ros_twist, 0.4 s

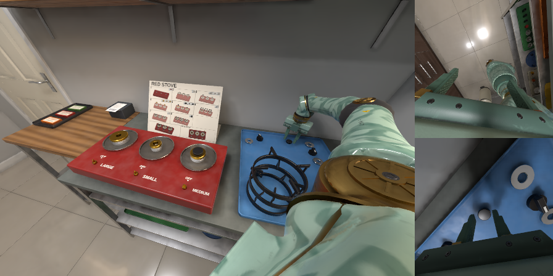R 274 -768 33, 0 0 -100, -100 -9 0, 38. L 357 354 283, 0 0 -100, 0 -100 0, 110. Base. Head -41 40. Camera 133 -56 518, 58 -50 -64, -65 -76 0

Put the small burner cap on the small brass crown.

right_twist: {linear: {x: 0.000, y: -0.002, z: -0.017}, angular: {x: 0.00, y: 0.00, z: 0.00}}
right_gripper: {position: 0.038}
left_twist: {linear: {x: 0.000, y: 0.000, z: 0.000}, angular: {x: 0.00, y: 0.00, z: 0.00}}
left_gripper: {position: 0.110}
cmd_vel: {linear: {x: 0.000, y: 0.000}, angular: {z: 0.000}}
head: {pan: 0.00, tilt: 0.00}
